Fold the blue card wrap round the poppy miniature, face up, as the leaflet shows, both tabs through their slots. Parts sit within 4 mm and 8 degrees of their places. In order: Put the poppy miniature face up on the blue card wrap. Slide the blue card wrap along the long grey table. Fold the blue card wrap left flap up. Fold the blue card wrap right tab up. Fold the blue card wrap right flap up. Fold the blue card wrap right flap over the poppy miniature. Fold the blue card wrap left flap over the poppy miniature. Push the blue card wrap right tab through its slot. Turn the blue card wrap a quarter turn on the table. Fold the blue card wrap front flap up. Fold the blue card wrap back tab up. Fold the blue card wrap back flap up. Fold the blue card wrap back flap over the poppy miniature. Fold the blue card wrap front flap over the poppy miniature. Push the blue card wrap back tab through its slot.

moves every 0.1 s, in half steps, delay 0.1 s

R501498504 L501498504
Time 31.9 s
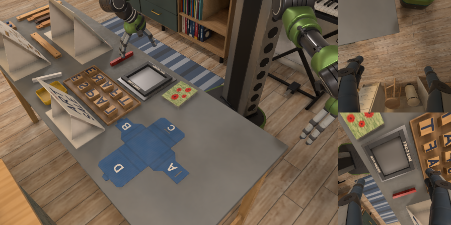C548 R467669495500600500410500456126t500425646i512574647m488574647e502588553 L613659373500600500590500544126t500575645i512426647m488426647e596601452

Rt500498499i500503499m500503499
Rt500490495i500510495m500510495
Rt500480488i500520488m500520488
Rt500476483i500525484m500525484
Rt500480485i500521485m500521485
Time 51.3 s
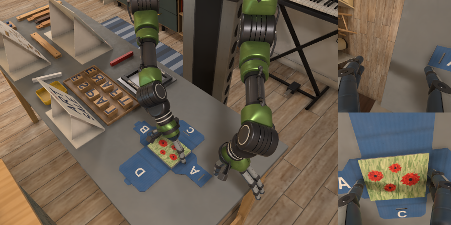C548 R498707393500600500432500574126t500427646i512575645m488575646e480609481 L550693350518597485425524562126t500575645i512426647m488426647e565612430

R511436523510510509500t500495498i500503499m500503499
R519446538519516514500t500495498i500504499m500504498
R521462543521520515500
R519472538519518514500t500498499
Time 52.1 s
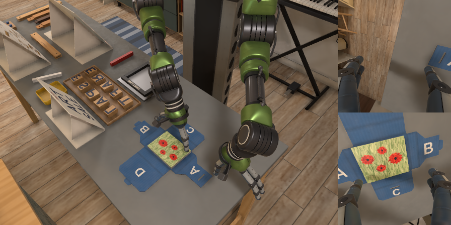C548 R502695401490598514443483581126t500421643i512579644m488578644e483613490 L550693350519597485425524561126t500575645i512426647m488426647e565612430

hold
hold
R498512479t500502501i500495502m500498502 L469522519504496505500
R496526457498498501500t500503502m500497502 L442544534508494510500
R492536454i500496502m500496502 L435554541508496510500
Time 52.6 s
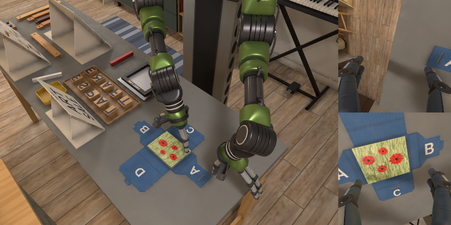C548 R502696399490598514443482580126t500422643i512577645m488578645e483612488 L547695352517598486424522561126t500575645i512426647m488426647e565612430

R493536466t500500501i500500501m500498500 L450546537
R494530485t500504502i500495502m500494503 L470534527
R497522497t500501500i500499500m500499501 L486524519
R495512509 L496514510
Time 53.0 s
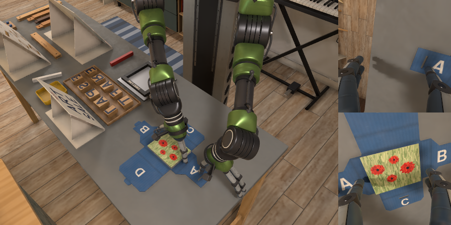C548 R501702393490598514443482580126t500424645i512573647m488573647e484606477 L539703357514598489422518561126t500575645i512426647m488426647e562612430

R492504512t500499500i500502499 L498508507
R490502513
R489500511500498500500 L499504503
R491500510t500501500
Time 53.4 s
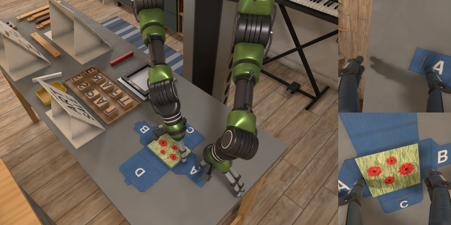C548 R500704394490599514443483580126t500424645i512574647m488573647e484607477 L538705357513599489422517560126t500575646i512426647m488426647e562612430

R491500510
R495498509
R496498506
R498498505
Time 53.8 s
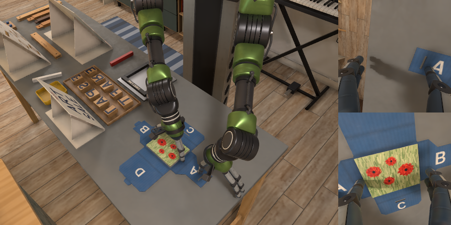C548 R498704396490598514442483580126t500425645i512574647m488573647e483608479 L538705357513599490422516561126t500575646i512426647m488426647e562611429

hold
hold
hold
R509496501 L503492503
R520494503 L512482502t500501500
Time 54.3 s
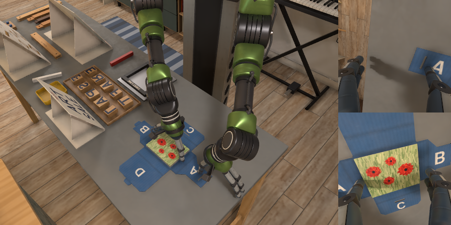C548 R498704396490598514442483580126t500425645i512574647m488573647e483608480 L538705357513599490422516561126t500575646i512426647m488426647e562611429

R544494524 L537474490493500492500
R560496543 L559470475491500488500
R550504545 L566484465491500488500t500499500
R527510526 L554498463
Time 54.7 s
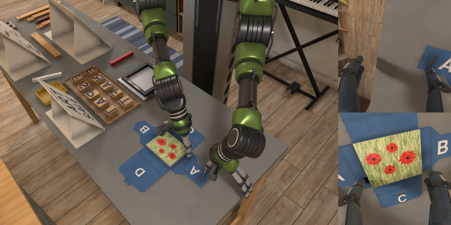C548 R506703400489598514442483580126t500425645i512574647m488573647e485610483 L545701354517598487423522560126t500576645i512426647m488426647e564612432

R508514510 L531512475
R500514500 L510518487
L495514504
Rt500499500 L489506511
